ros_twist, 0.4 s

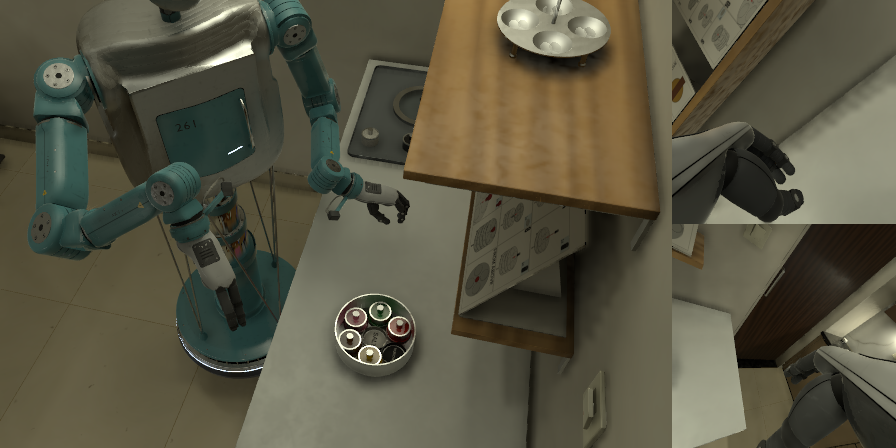R 547 -125 392, 0 0 -100, 100 0 0, 96, tips 15 -12 123, 21 106 124, 4 106 125. L 352 356 113, 16 30 -94, -43 -84 -34, 19, tips 15 -30 124, 21 -64 125, 4 -64 126. Base. Camera 1162 -214 1319, -56 28 -78, 47 88 -2

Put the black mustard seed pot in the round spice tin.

right_twist: {linear: {x: 0.000, y: 0.000, z: 0.000}, angular: {x: 0.00, y: 0.00, z: 0.00}}
right_gripper: {position: 0.096}
right_thumb: {thumb_x: 0.000, thumb_y: 0.000, thumb_z: 0.000}
right_index: {index_x: 0.000, index_y: 0.000, index_z: 0.000}
right_middle: {middle_x: 0.000, middle_y: 0.000, middle_z: 0.000}
left_twist: {linear: {x: -0.180, y: 0.154, z: 0.000}, angular: {x: -0.01, y: 0.00, z: 0.72}}
left_gripper: {position: 0.019}
left_thumb: {thumb_x: 0.000, thumb_y: 0.000, thumb_z: 0.000}
left_index: {index_x: 0.000, index_y: 0.000, index_z: 0.000}
left_middle: {middle_x: 0.000, middle_y: 0.000, middle_z: 0.000}
cmd_vel: {linear: {x: 0.000, y: 0.000}, angular: {z: 0.000}}
